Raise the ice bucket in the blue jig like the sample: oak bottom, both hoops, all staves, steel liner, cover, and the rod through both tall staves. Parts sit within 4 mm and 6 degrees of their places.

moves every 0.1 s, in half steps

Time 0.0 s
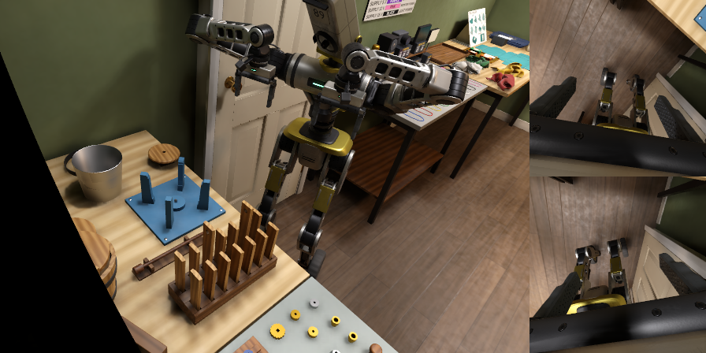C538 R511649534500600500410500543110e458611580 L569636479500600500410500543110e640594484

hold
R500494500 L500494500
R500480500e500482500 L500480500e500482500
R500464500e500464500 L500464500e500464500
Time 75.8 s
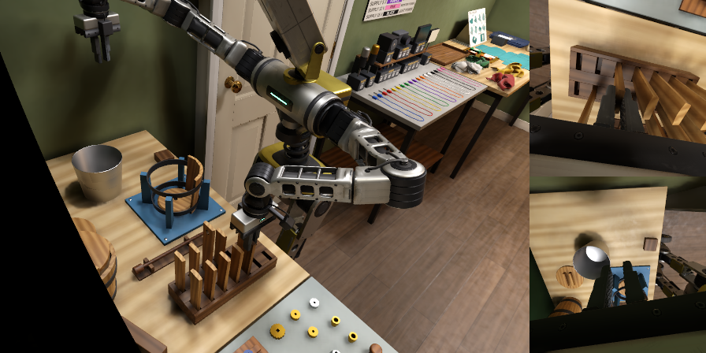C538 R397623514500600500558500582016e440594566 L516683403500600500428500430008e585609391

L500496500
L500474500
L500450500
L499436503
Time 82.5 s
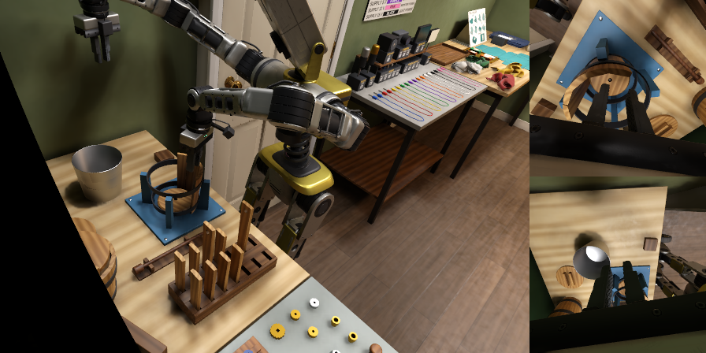C538 R397623514500600500558500582016e440595566 L473671459491600496463493407024e529591416

L543502409505522502500e578508427
L540500408505522502500e583514434
L540502408507522502500e587522439
L543502409507522502500
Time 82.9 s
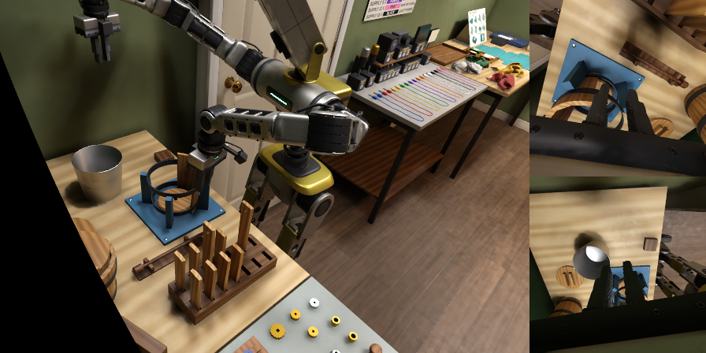C538 R397623515500600500558500582016e440595566 L482671439489599502448496414024e547594402

L543502409505522502500
L541502410505522502500
L540500412504520501500
L537500417504520501500
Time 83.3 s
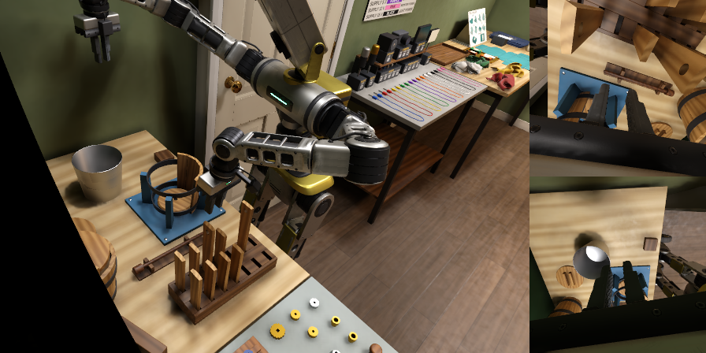C538 R397623514500600500558500582016e440595566 L492671420488599508436498424024e566601393

L533500430504518501500
L525502445504512501500e540512493
L515500470502506499500
hold
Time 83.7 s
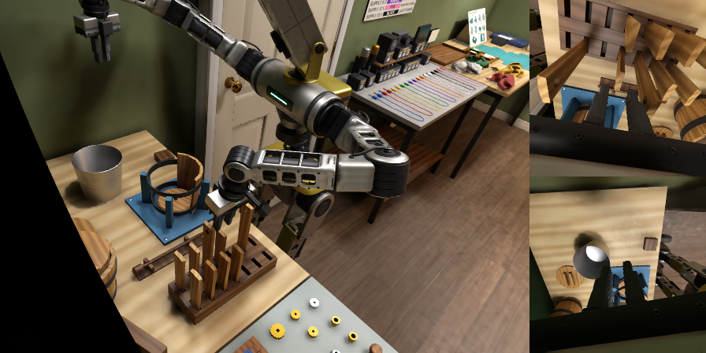C538 R397622514500600500558500582016e440594566 L498671408488598512429500430024e575605392

L500500500
hold
L500504500
L500524500
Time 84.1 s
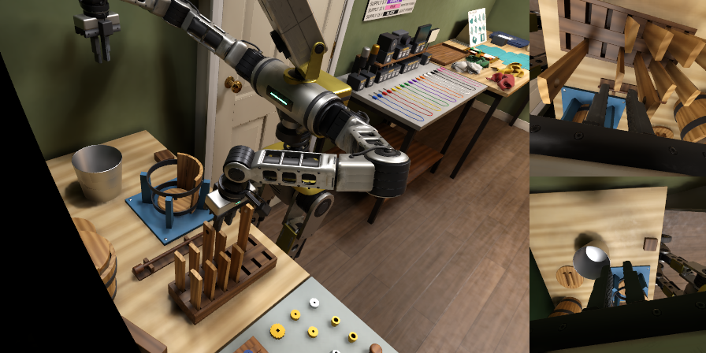C538 R397623514500600500558500582016e440594566 L498671408488599512428500430024e575605392

L498544501500502500500
L499552498
L500546500
L500526500
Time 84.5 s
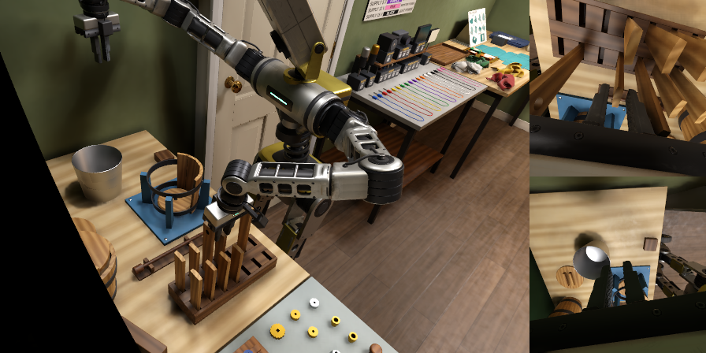C538 R397623514500600500558500582016e440594566 L498681408489599512428500431024e573608391

L500508500
hold
L500500500500500500475
hold
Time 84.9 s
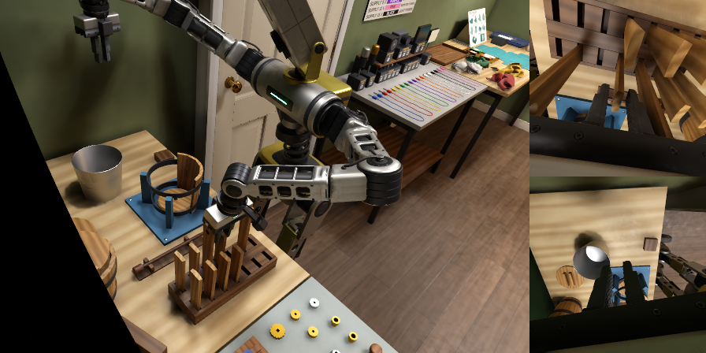C538 R397623514500600500558500582016e440594566 L498682408488599512428500431013e573609390

hold
hold
L500496500
L500474500
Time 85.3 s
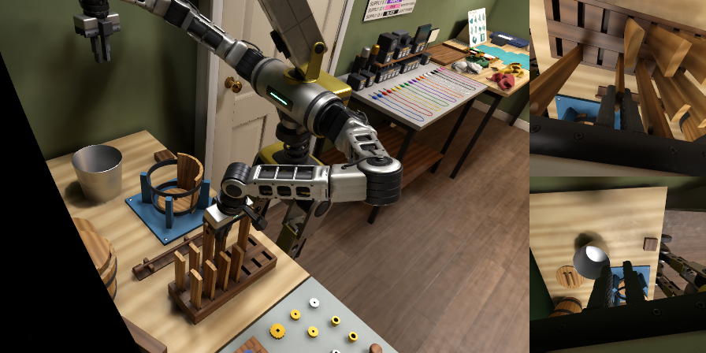C538 R397623514500600500558500582016e440594566 L498682408489599512428500431008e573609390

L500450500
L498436501500498500500
L497432503500496500500e505470509
L487428513500488500500
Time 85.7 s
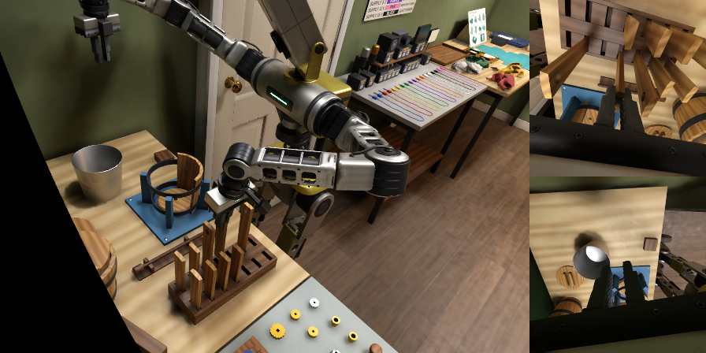C538 R397623514500600500558500582016e440594566 L497668409488599512430500429008e575604392

L479424524500480500500
L468420536500472500500
L461420547500468500500
L457430561498466501500e455446530
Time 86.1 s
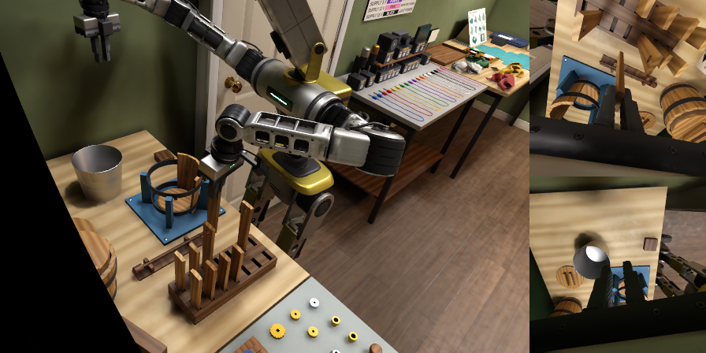C538 R397623514500600500558500582016e440594566 L490651417486599509446500416008e569596395

L454442571498466501500e449444536
L451460580498466501500e442450541
L451476586497466503500e437456545
L450490589497466503500e433458552
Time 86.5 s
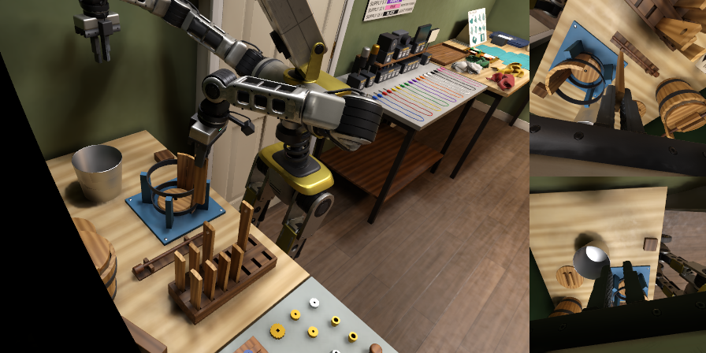C538 R397623514500600500558500582016e440594566 L479643434483599502469497405008e556584404

L453496590497468503500
L453498592496468501500
L453498592496470501500
L453498590496470501500
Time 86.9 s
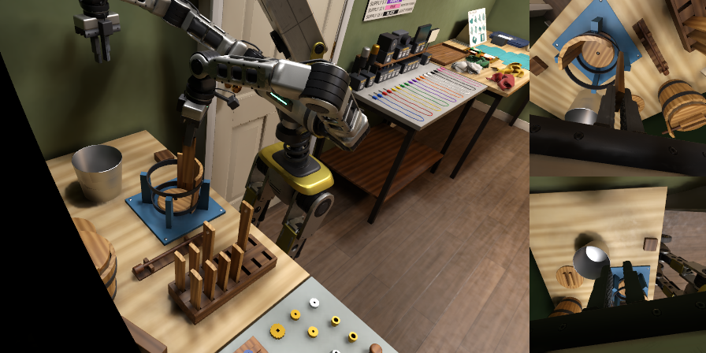C538 R397623514500600500558500582016e440594566 L468643454483598495492494400008e541577418

L453498590496468501500
L455496591498468501500
L455498590498470501500
L457498584496472501500e449502598
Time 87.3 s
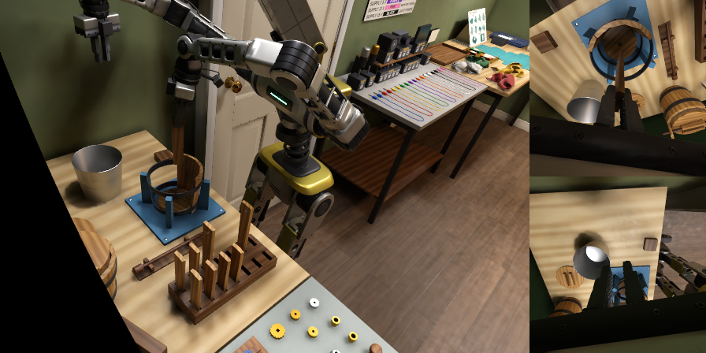C538 R397623514500600500558500582016e440594566 L458642473485598489516492402008e527575436

L460498581496474499500e457508597
L466498569498478501500e464514580
L473500551498482501500e470520555
L486500526498490501500e482516527
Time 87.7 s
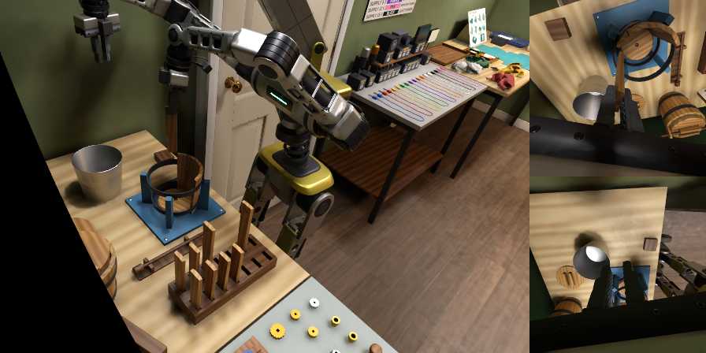C538 R397622515500600500558500582016e440594566 L451642486487598484531489405008e518578453

L494500508500496500500
hold
hold
L502520499
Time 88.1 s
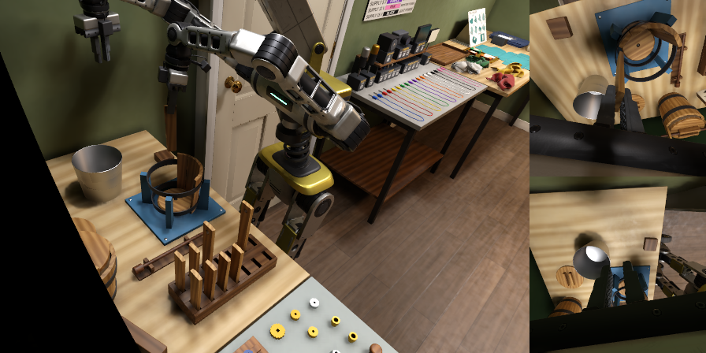C538 R397623514500600500558500582016e440594566 L451642487487598485531489406008e517579454

L503544497
L502558495
L502564493
L502570493
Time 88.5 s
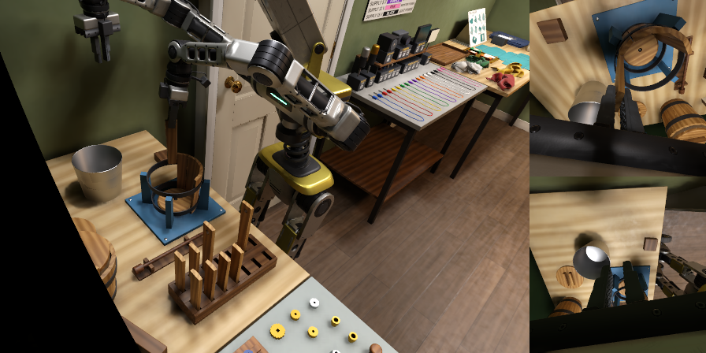C538 R397623514500600500558500582016e440594566 L452655486487598485531489406008e515582453

L502572493e479534482
L502574495e478542478
L502572493e478546478
L502562495e482542483
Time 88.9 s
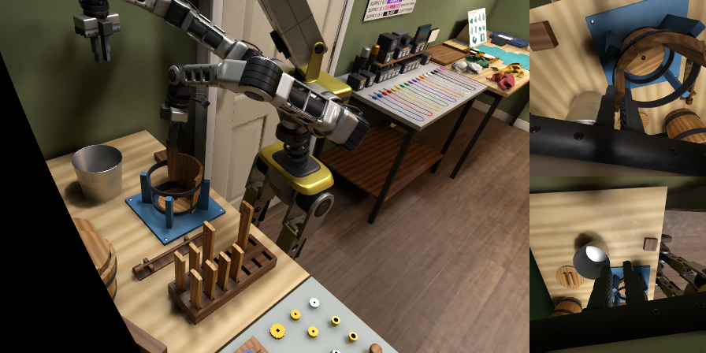C538 R397623514500600500558500582016e440594566 L452671484487598485531489406008e511591449

L501550496e485536486
L501544497e487534487
L501538497e490530491
L501530497e492524494
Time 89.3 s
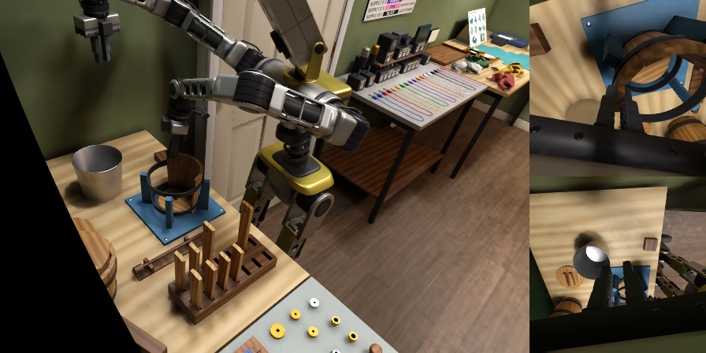C538 R397623514500600500558500581016e440594566 L452680484487598485531489406008e508598446

L501522497e494520494
L500512500e496512495
hold
hold
L500500500
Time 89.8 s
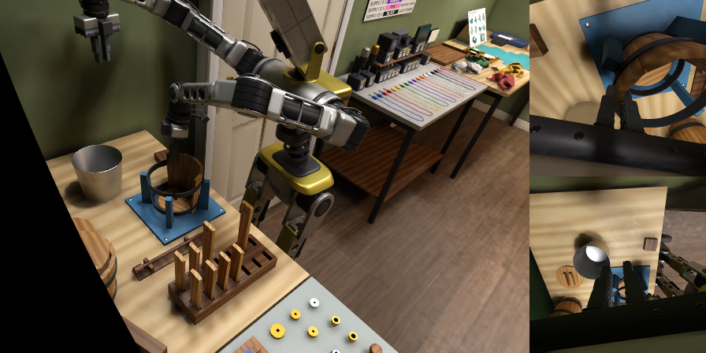C538 R397623514500600500558500582016e440594566 L452682483487598485531489406008e507601445

L500500500500500500513
hold
hold
hold
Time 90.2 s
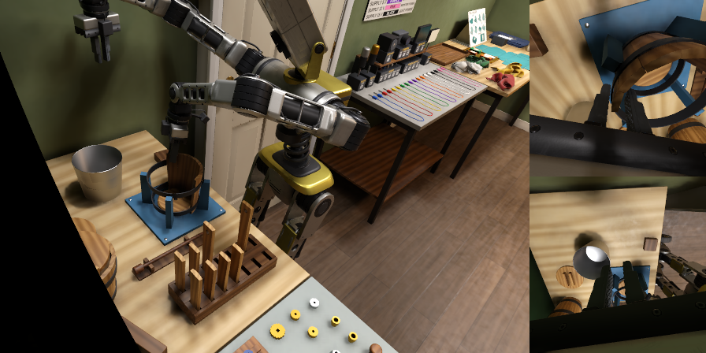C538 R397623514500600500558500582016e440594566 L452682483487598485531489406021e507601445

L500496500
L499474503
L499448503500502500503
L507428496500510500500
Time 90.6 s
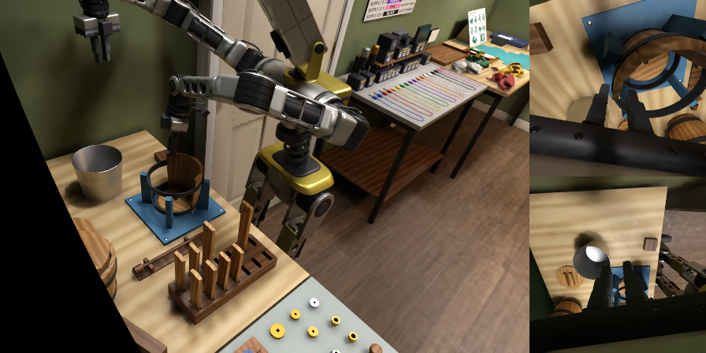C538 R397623514500600500558500582016e440594566 L452677484487598485531489405024e508598445

L520424485502522499500
L542442462501530497500
L566466439502532495500
L577482427504532494500
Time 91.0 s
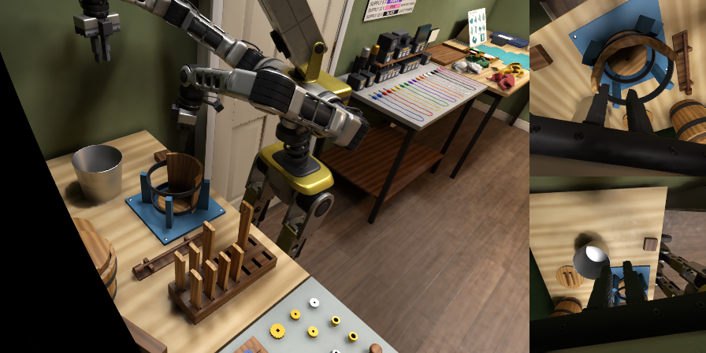C538 R397623515500600500558500582016e440594566 L463664475486598490509491401024e517590433

L580490424504532494500
L582494423502530495500
L582496425502530493500
L582496425502530493500
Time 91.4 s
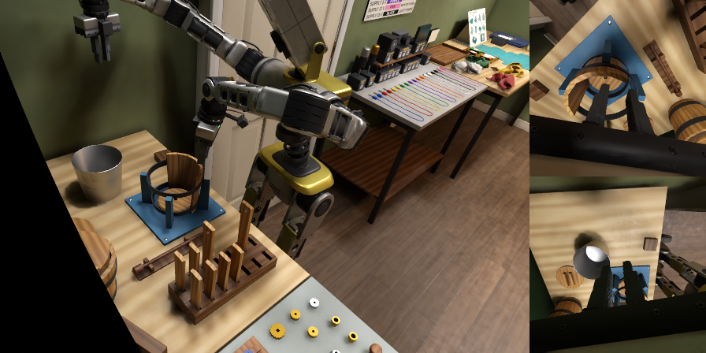C538 R397623514500600500558500582016e440594566 L481662459487599495485493401024e533589413

L582494423502530493500e592510430
L581494422501530491500e599512438
L582494423501530491500e602520446
L582494423501532491500e606526451
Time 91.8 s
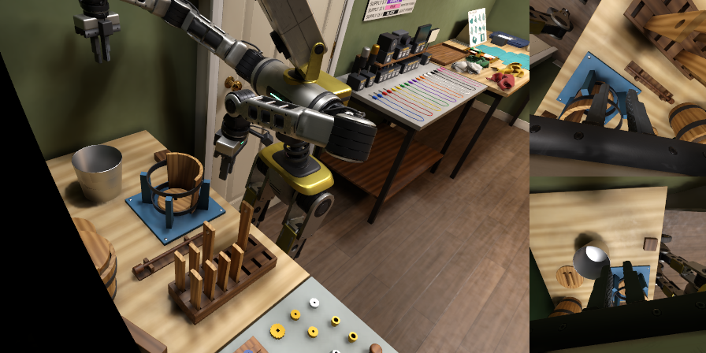C538 R397623514500600500558500582016e440595566 L498661443491600499463496407024e555592400

L582494423499532492500
L583496423499530492500
L583496423499530492500
L583496421499530492500
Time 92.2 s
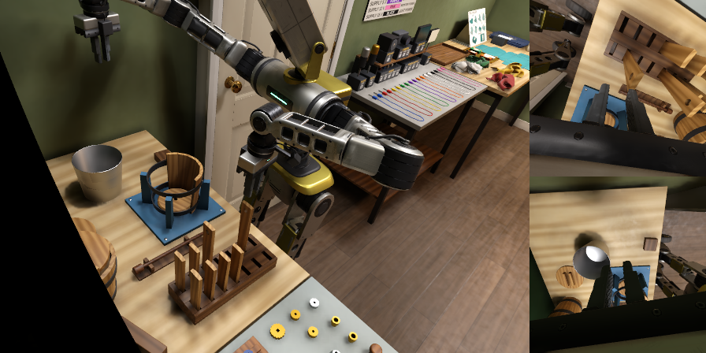C538 R397623514500600500558500582016e440594566 L514659429495600500445498416024e579600393

L582500423499530492500
L570520434498526494500
L555542445498520494500
L535554465498512494500e540530505
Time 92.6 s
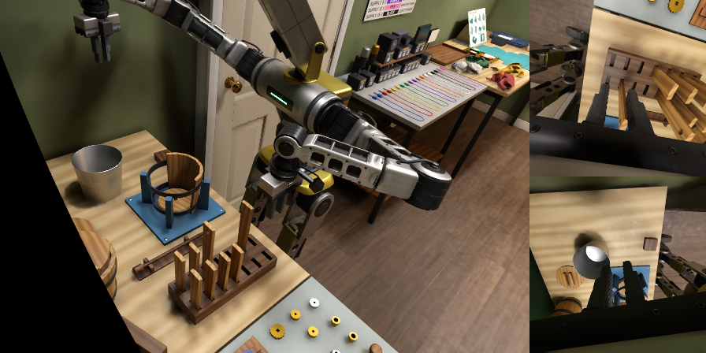C538 R397623514500600500558500582016e440594566 L529663415499600500430499428024e599612394

L516552484499506496500e520514502
L505532496
L502512499
hold
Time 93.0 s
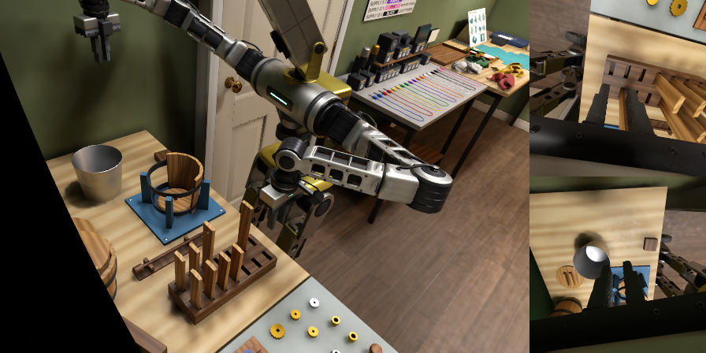C538 R397623514500600500558500582016e440594566 L531670413501600500428500430024e601614394

hold
B505500500
B517500500
B532500500
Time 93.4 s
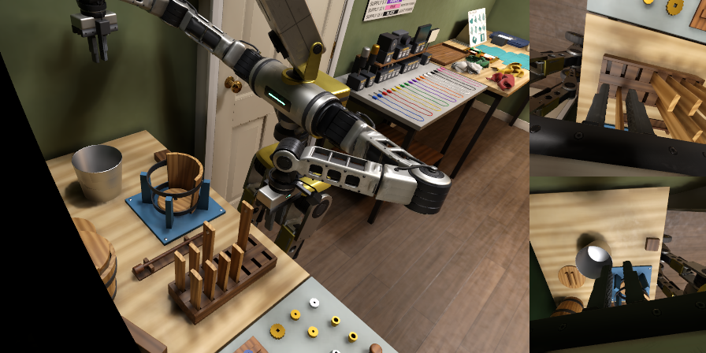C538 R394622512500600500558500582016e438594564 L528670411500600499428500430024e598614392

B544500500
B550500500
B547500501
B535500501
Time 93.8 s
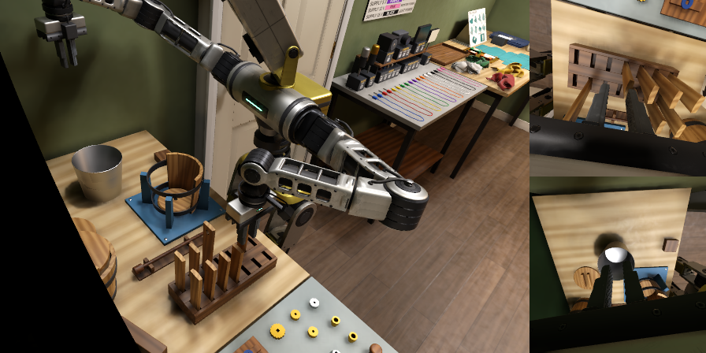C538 R377623499500600500558500582016e422594552 L512671397501600500428501430024e583614380

B519500500
hold
hold
hold
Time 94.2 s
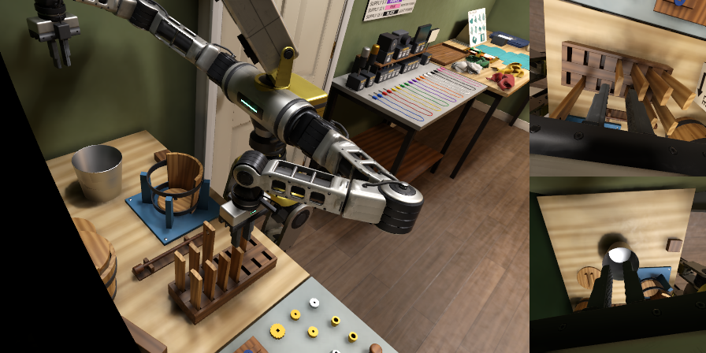C538 R376622498500600500558500582016e418594548 L510670396501600500428500430024e579614377

hold
hold
hold
L500502500
L496518501
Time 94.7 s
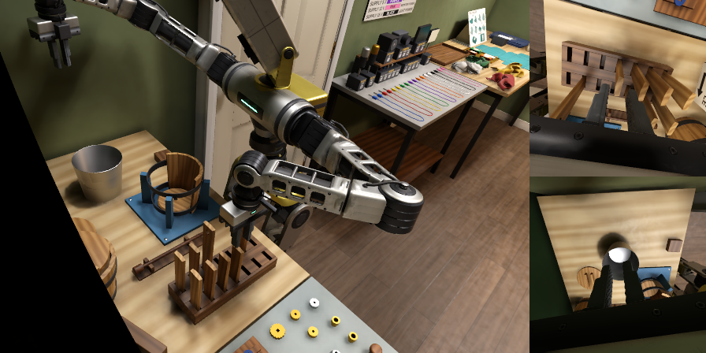C538 R376623497500600500558500582016e419594549 L510671396501600500428500430024e579614377

L494534502500502500500
L496540501
L498540501
L498536501
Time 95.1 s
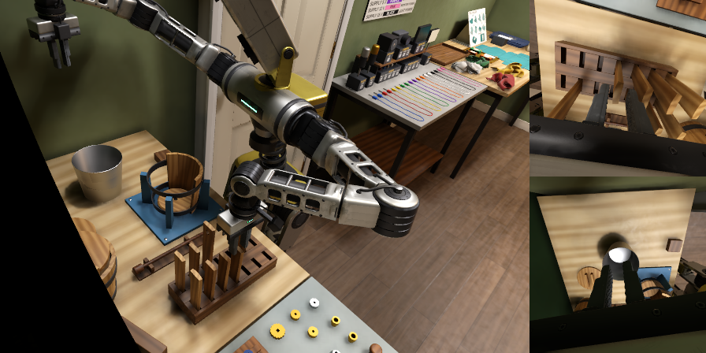C538 R376623497500600500558500582016e419594549 L509678396501600500428500431024e578615376

L498530501
L500518500
L500506500500500500475
hold
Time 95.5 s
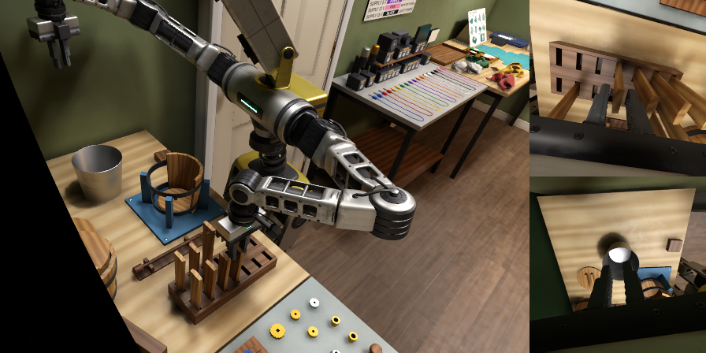C538 R376623497500600500558500582016e419594549 L509683396501600500428500431010e577616376

hold
hold
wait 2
Le504514499
hold
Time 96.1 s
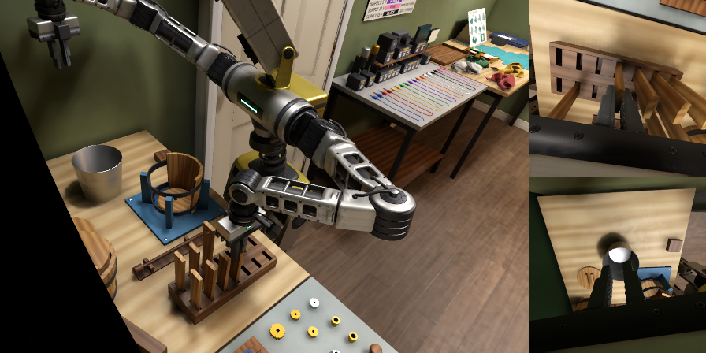C538 R376623497500600500558500582016e419594549 L509683396501600500428500431008e577618376

Le506522498
L500496500
L500478500
L500450500
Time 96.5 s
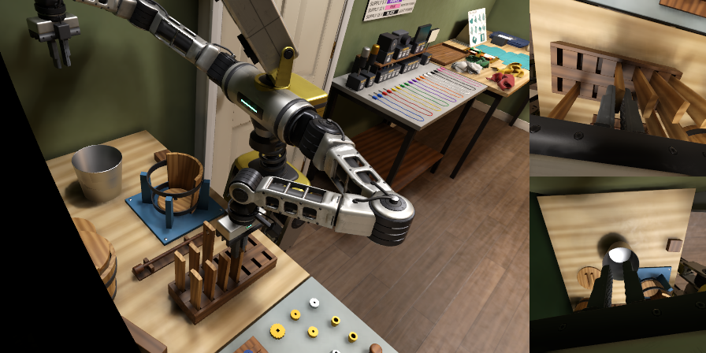C538 R376623497500600500558500582016e419594549 L509681396501600500428500431008e578620376

L498436501500498500500
L496432506500494500500
L480432522500478500500
L461434541500460500500
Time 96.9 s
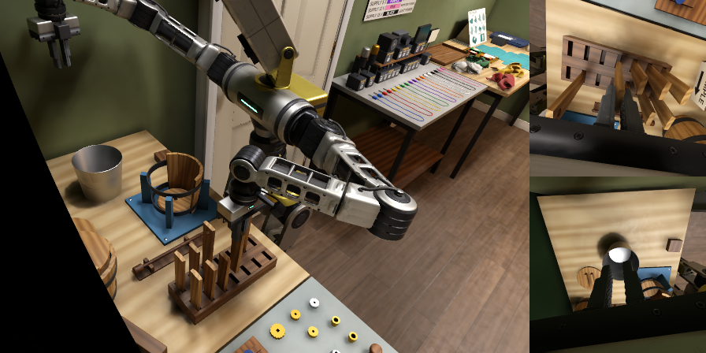C538 R376623497500600500558500582016e419594549 L507666398500600500433500426008e575616375

L446444559498448501500
L437458570498442501500
L431470576499440503500
L429478577499442503500
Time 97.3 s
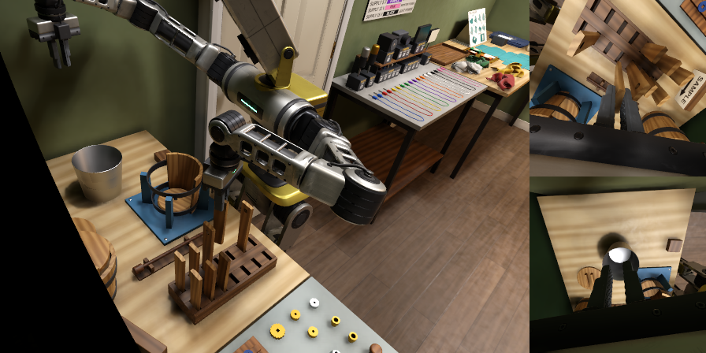C538 R376623497500600500558500582016e419594549 L494657412500600498469498405008e555606374

L428482580496444501500
L428482580496444501500e389450540
L428482580496442501500e395450553
L430482579498442501500
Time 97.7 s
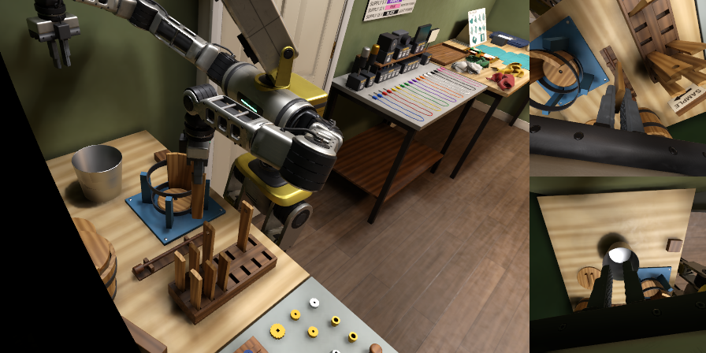C538 R376623497500600500558500582016e419594549 L478653429501600495510495401008e530595382

L430482579498442501500
L430482579496444501500
L432482578496444499500
L432482578497444499500
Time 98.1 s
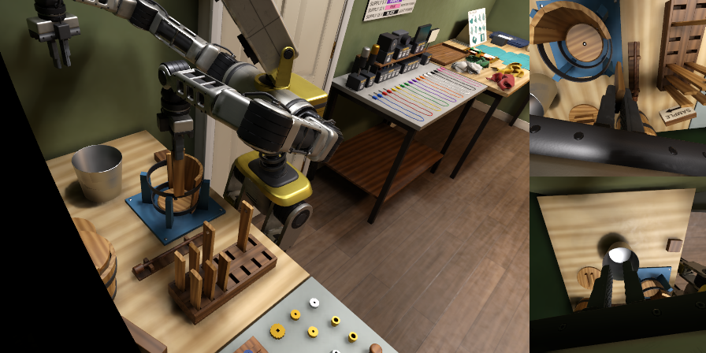C538 R376623497500600500558500582016e419594549 L463649446504600494550493414008e511588398

L430482579497444499500
L430484579497444499500
L432484578497444499500
L436484573498448501500
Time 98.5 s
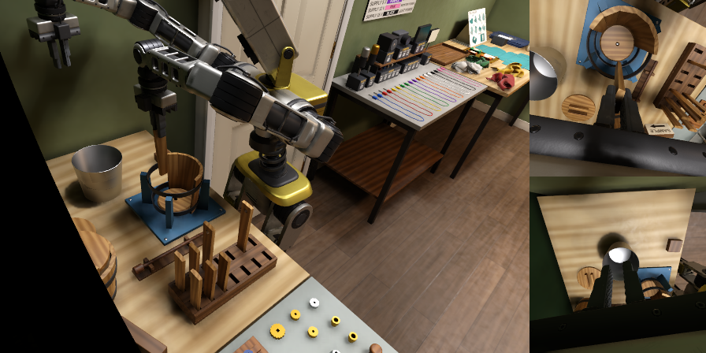C538 R376623497500600500558500582016e419594549 L447645463508599494581490442008e497587418

L445486563500456500500
L456488551500464500500
L472494529500478500500
L491498510500492500500
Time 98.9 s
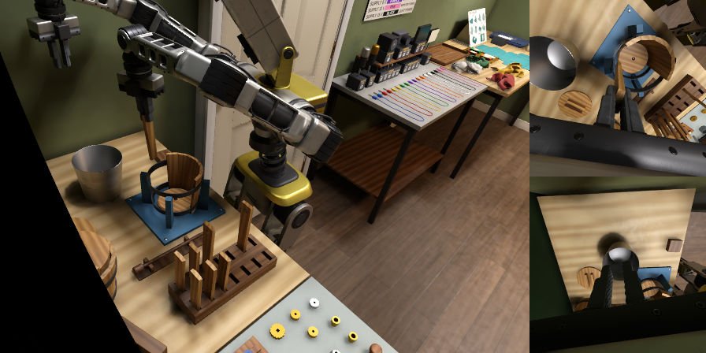C538 R375623497500600500558500582016e419594549 L438643474510599496593489465008e490589433

hold
hold
L501520497
L504542499
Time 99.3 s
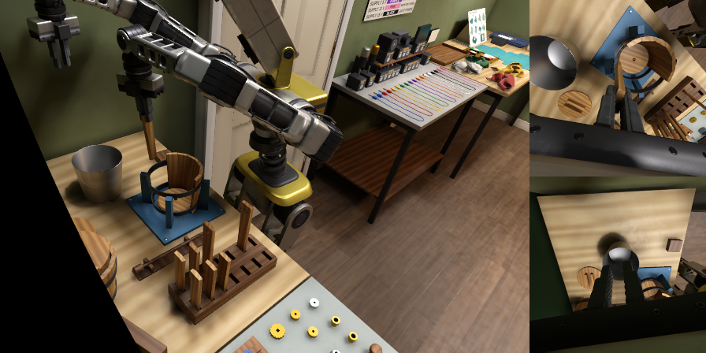C538 R376623497500600500558500582016e419594549 L438644474510599496593489465008e490589432

L505558496
L505564496
L506570498
L506572500
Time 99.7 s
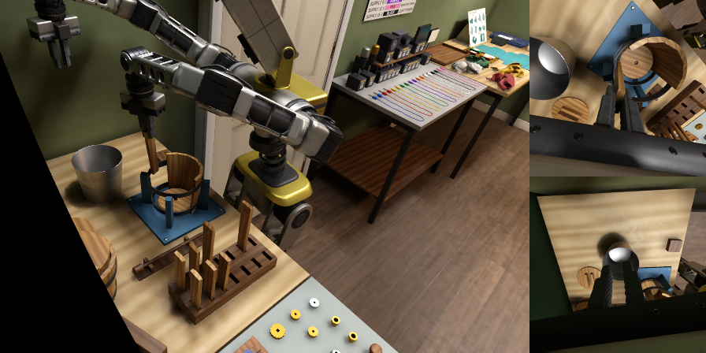C538 R376623497500600500558500582016e419594549 L439658473510599496593489465008e488594429

L506574498
L508572497
L506562498
L504550499
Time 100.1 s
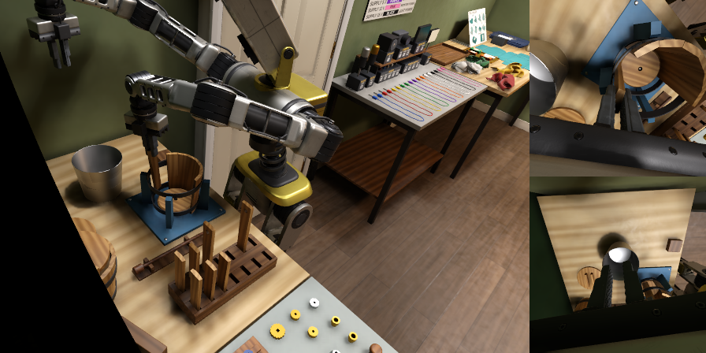C538 R376623497500600500558500582016e419594549 L440673473510599496593489465008e486600427

L504544499
L502538499
L502530499
L502522499
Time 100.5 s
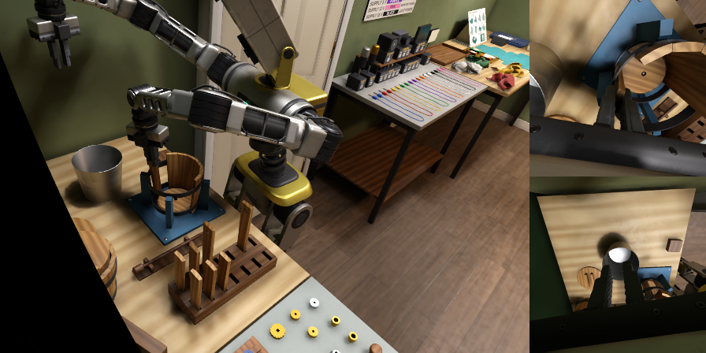C538 R376623497500600500558500582016e419594549 L441681472510599496593489465008e485604427

L502512499
L500504500
hold
hold
L500500500500500500513
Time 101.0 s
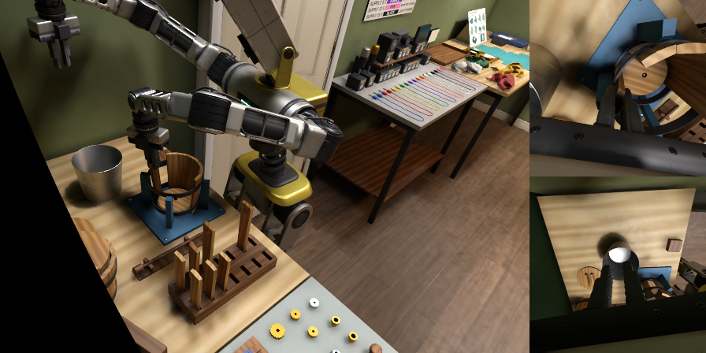C538 R376623497500600500558500582016e419594549 L441683472510599496593489465008e485604427

hold
hold
hold
L498486501
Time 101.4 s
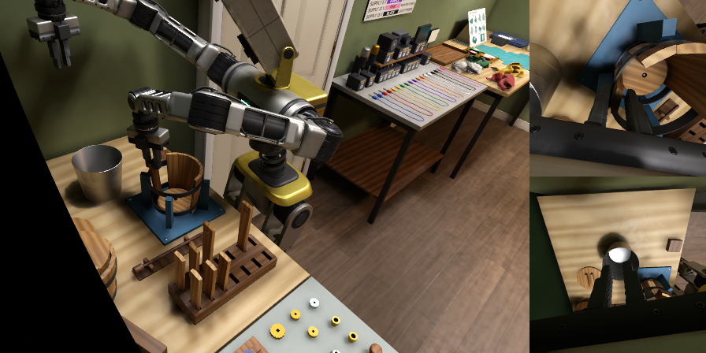C538 R376623497500600500558500582016e419594549 L441683472510599496593489465021e485604427

L496460501
L500442487500514500503
L512442466501538502500
L525458438501558502500e533466442
